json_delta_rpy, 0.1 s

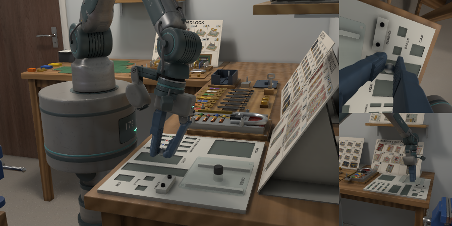R 432 -426 72, -20 -14 -97, -98 3 19, 18. Base. Camera 748 -1232 423, -32 90 -29, 95 32 -3

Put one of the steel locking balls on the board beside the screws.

{"arm": {"position": {"x": -6.5, "y": -19.9, "z": -1.7}, "rotation": {"roll": 2.4, "pitch": -0.3, "yaw": 0.2}, "grip": 0.13}}
